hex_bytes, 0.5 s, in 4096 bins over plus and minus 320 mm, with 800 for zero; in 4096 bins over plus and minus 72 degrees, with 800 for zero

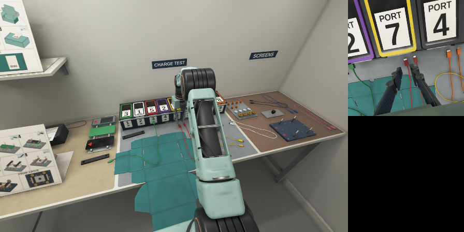R 39 627 690, 0 100 0, 95 0 32, 28. Base. Camera 699, 0 65 76, 100 0 0

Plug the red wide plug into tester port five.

7FC81393880A7FC7D5CC1800800800
